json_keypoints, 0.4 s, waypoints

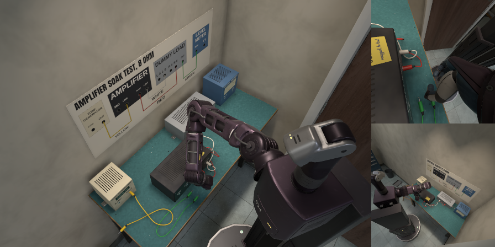R 181 -327 98, 19 -33 -92, -92 25 -28, 12, tips 14 22 91, 14 57 92, 5 36 62, -8 34 55, -18 33 50. Base. Camera 423 173 1234, -20 -59 -78, -94 34 -2
{"arm": {"points": [157.7, -287.1, 208.8, 195.6, -330.7, 102.5, 166.2, -322.6, 93.4], "thumb": [13.8, 22.1, 90.6], "index": [14.3, 56.7, 91.6], "middle": [5.3, 36.3, 61.9], "ring": [-8.1, 34.1, 55.4], "little": [-17.6, 33.0, 50.2]}, "base": [0.0, 0.0, 0.000]}

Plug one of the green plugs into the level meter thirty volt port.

{"arm": {"points": [248.8, -247.7, 160.1, 248.9, -291.7, 47.2, 225.5, -269.6, 43.3], "thumb": [13.3, 21.2, 90.6], "index": [14.2, 56.5, 91.6], "middle": [5.3, 36.4, 61.5], "little": [-17.4, 33.0, 50.3]}}
